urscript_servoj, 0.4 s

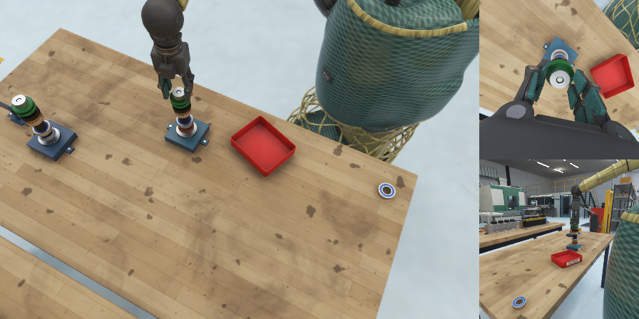R joints 148 13 42 97 147 68 167, 701 -1 223, 0 0 -100, -86 52 0, 46. Torso joints 397. Camera 805 639 966, -20 -44 -87, -92 39 1
servoj([2.5762, 0.2293, 0.7260, 1.6862, 2.5732, 1.1948, 2.9139])
rq_move(150)
set_torso([0.397])

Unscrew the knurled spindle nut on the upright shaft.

servoj([2.5742, 0.2306, 0.7283, 1.6851, 2.5722, 1.1965, 2.9072])
rq_move(254)
